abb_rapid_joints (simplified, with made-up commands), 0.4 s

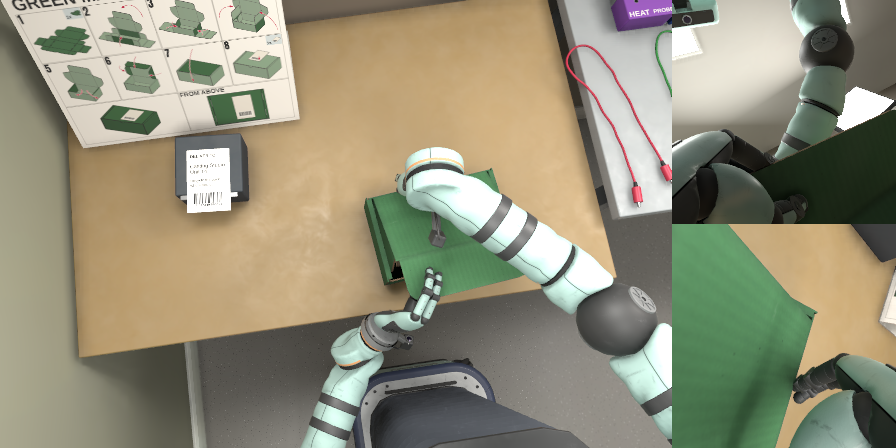R joints 75 -1 -40 43 67 -108 15, 562 15 930, -4 -62 -78, 47 68 -56, 81, tips 13 -10 103, 13 94 102, 3 90 105. L joints 6 17 -29 91 -22 63 -18, 421 52 973, 81 -56 17, 34 20 -92, 0, tips 18 -39 101, 18 -50 106, 4 -44 106. Torso joints 292. Base. Camera 358 208 1810, 20 -3 -98, -14 -99 0
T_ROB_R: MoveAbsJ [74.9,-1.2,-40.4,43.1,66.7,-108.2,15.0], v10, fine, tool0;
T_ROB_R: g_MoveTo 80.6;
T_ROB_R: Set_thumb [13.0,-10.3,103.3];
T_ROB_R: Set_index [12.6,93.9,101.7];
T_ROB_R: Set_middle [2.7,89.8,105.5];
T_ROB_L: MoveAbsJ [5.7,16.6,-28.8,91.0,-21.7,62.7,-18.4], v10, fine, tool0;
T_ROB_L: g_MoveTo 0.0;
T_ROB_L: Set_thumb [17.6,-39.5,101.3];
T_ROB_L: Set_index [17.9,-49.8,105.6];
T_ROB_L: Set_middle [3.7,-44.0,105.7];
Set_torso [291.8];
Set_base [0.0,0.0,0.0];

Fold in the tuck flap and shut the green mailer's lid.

T_ROB_R: MoveAbsJ [75.0,-1.4,-40.1,42.7,67.5,-108.6,14.0], v10, fine, tool0;
T_ROB_R: g_MoveTo 74.0;
T_ROB_R: Set_thumb [13.1,-10.2,103.3];
T_ROB_R: Set_index [21.1,82.0,106.9];
T_ROB_R: Set_middle [3.2,89.5,105.5];
T_ROB_L: MoveAbsJ [5.2,12.7,-26.1,89.1,-24.6,58.1,-27.3], v60, fine, tool0;
T_ROB_L: Set_thumb [9.8,-41.6,100.2];
T_ROB_L: Set_index [17.1,-36.5,100.6];
T_ROB_L: Set_middle [3.9,-35.3,101.3];
Set_base [0.2,0.0,0.0];
